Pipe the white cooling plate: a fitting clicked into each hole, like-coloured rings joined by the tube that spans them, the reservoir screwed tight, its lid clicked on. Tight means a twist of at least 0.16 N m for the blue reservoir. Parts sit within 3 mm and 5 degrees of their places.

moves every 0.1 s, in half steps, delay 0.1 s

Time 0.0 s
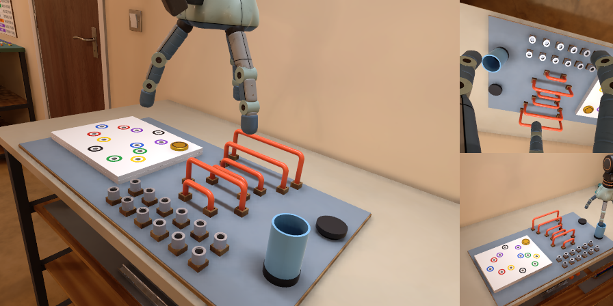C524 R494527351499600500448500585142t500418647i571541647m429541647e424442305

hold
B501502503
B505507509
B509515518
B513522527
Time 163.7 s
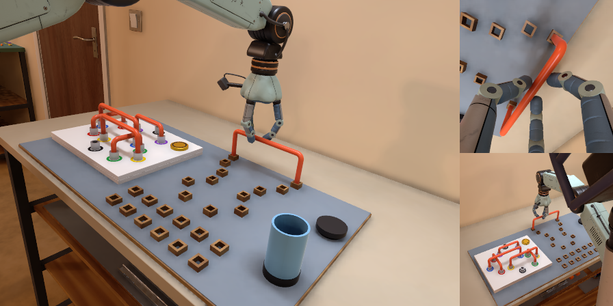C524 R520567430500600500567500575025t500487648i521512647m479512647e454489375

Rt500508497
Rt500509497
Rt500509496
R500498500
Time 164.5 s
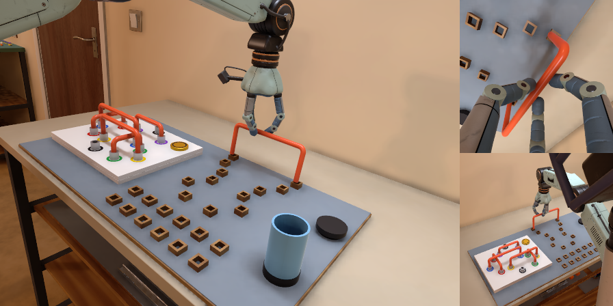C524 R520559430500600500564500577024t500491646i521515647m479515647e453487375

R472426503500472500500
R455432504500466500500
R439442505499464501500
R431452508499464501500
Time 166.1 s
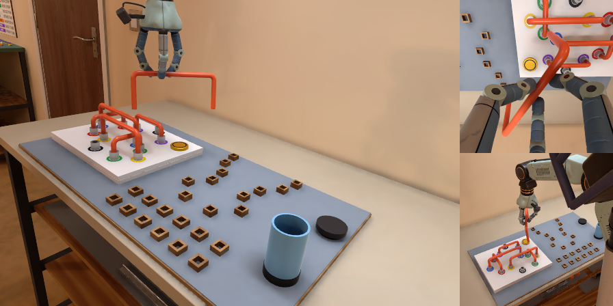C524 R457536437501600500464500593024t500491646i521515647m479515647e417449363

R420520509501464501500
R422528508499464501500
R431540508499466501500
R439548508500466500500
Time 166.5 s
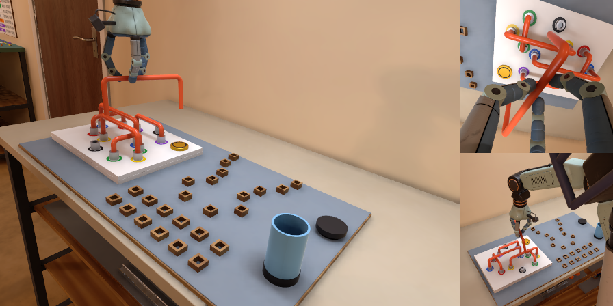C524 R439543439500600500437500578024t500491646i521515647m479515647e411447363

R456550505501470501500
R473548502500476503500
R487538502499484501500
R496526501500492500500
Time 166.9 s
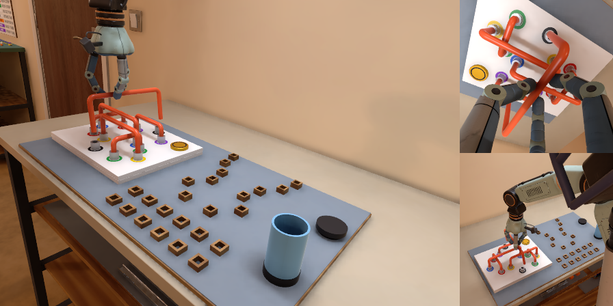C524 R434552439500600500426500567024t500491646i521515647m479515647e410449366

R500514500
hold
hold
hold
R503504500506500506500
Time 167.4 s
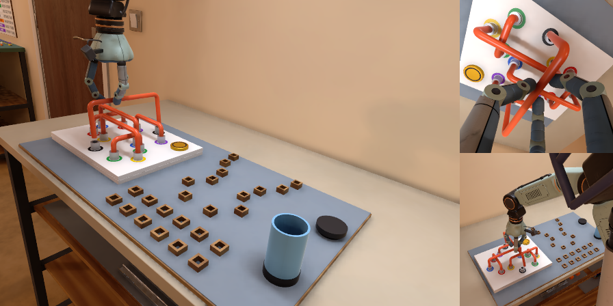C524 R434554439500600500425500567024t500491646i521515647m479515647e411449366

R506506500512500511500
R508506500513500512500
R508508500512500511500
R503510500507500507500
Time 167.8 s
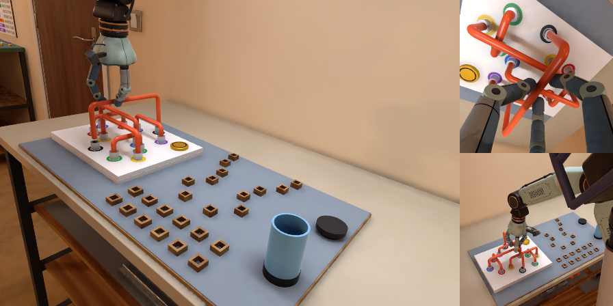C524 R435555439492599508426489566024t500491646i521515647m479515647e413449364

R501510501
R500512500
R500514500
R500516500
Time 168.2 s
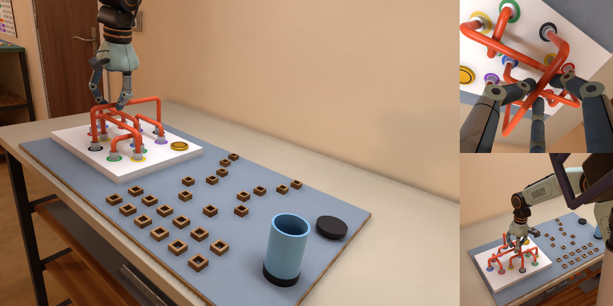C524 R435558440490599510426486566024t500491646i521515647m479515647e413449365

R500516500
hold
hold
hold
